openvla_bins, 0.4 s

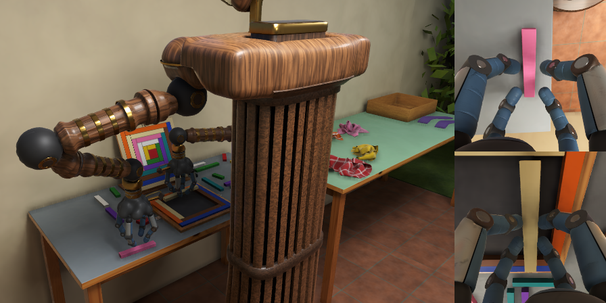R -221 190 1893, 1 92 40, 8 -40 91, 35, tips 0 -27 178, 27 1 178, 1 27 178, -27 -1 178. L -343 327 1499, -1 93 36, 99 7 -15, 47, tips 0 34 179, 34 0 179, 0 -33 179, -34 0 179. Base. Camera 1715, 1 -93 -36

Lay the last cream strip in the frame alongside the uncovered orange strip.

125 139 130 135 132 121 26 128 128 128 128 128 128 128 128 128 128 128 128 128 128 128 128 128 128 62 128 128 128 128 128 128 128 128 128 128 128 128 128 128 128
